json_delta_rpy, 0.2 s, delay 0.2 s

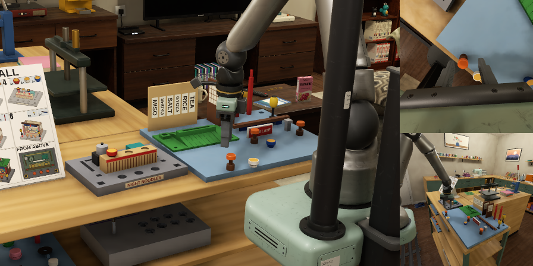R 406 65 97, 0 0 -100, 75 -66 0, 44. Base. Camera -898 950 701, 80 -49 -35, -51 -86 4

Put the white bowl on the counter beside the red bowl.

{"arm": {"position": {"x": -7.0, "y": -18.4, "z": -18.4}}}
